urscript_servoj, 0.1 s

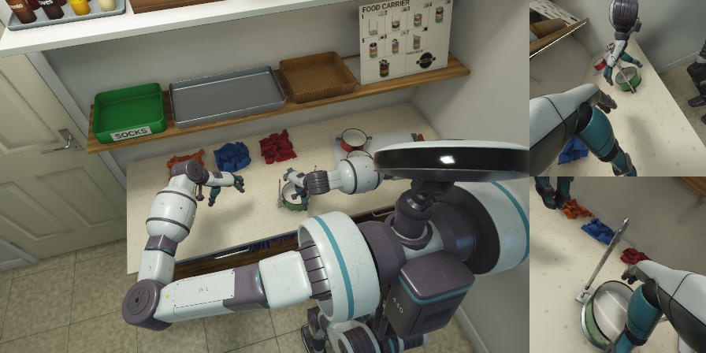R joints 67 27 -85 120 18 -89 80, 524 83 863, -1 0 -100, 99 14 -1, 119, tips 21 -29 142, 30 145 144, 6 146 145. L joints 30 68 -20 108 98 -71 -56, 542 387 950, 0 1 -100, -25 97 1, 119, tips 21 14 152, 30 -130 154, 6 -130 154. Torso joints 529. Base. Camera -160 389 2036, 56 -14 -81, -27 -96 -2
servoj([1.1620, 0.4684, -1.4829, 2.0902, 0.3061, -1.5560, 1.3934]) # right
rq_move(0) # right
set_thumb([0.021, -0.029, 0.142]) # right
set_index([0.030, 0.145, 0.144]) # right
set_middle([0.006, 0.146, 0.145]) # right
servoj([0.5291, 1.1896, -0.3527, 1.8788, 1.7167, -1.2308, -0.9796]) # left
rq_move(0) # left
set_thumb([0.021, 0.014, 0.152]) # left
set_index([0.030, -0.130, 0.154]) # left
set_middle([0.006, -0.130, 0.154]) # left
set_torso([0.529])
set_base([0.000, 0.000, 0.0000])

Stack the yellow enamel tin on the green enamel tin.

servoj([1.1931, 0.4662, -1.4555, 2.1286, 0.3525, -1.6046, 1.3868]) # right
set_thumb([0.021, -0.029, 0.143]) # right
set_index([0.030, 0.146, 0.144]) # right
servoj([0.5284, 1.1888, -0.3538, 1.8777, 1.7160, -1.2307, -0.9802]) # left
